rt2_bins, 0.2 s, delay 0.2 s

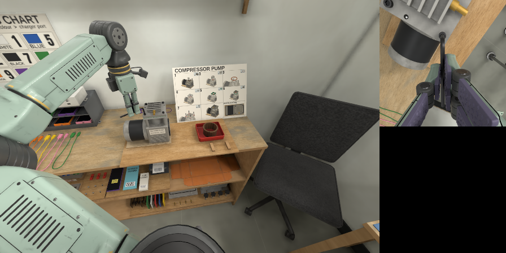R 723 108 225, 0 0 -100, -89 -46 0, 4. Base. Head -11 42. Camera 238 -17 553, 72 -14 -67, -20 -98 0

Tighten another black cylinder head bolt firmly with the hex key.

0 131 129 128 127 127 109 255 128 128 128 128 128
